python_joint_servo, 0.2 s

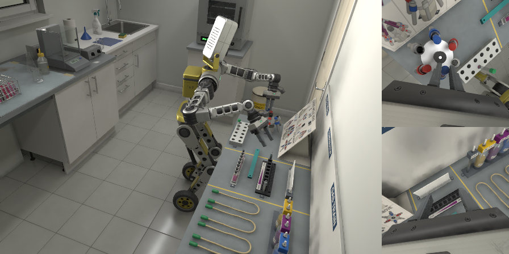R joints 102 100 -86 113 -116 73 44, 419 -546 1050, 61 -35 -71, -50 -87 0, 64. L joints 70 22 -61 90 -98 94 3, 466 17 939, -3 -35 -94, -86 -47 20, 19. Torso joints 369. Base. Camera 210 -1793 1886, -12 83 -55, 98 19 6
right.servo_j([1.782, 1.746, -1.495, 1.974, -2.025, 1.266, 0.763])
right.gripper.move(0.064)
left.servo_j([1.230, 0.378, -1.057, 1.571, -1.706, 1.632, 0.054])
left.gripper.move(0.019)
torso.move(0.369)
base.move(0.000, 0.000, 0.000)

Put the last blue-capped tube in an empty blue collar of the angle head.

right.servo_j([1.782, 1.746, -1.494, 1.974, -2.025, 1.266, 0.763])
left.servo_j([1.172, 0.419, -1.059, 1.631, -1.732, 1.609, 0.056])
left.gripper.move(0.015)
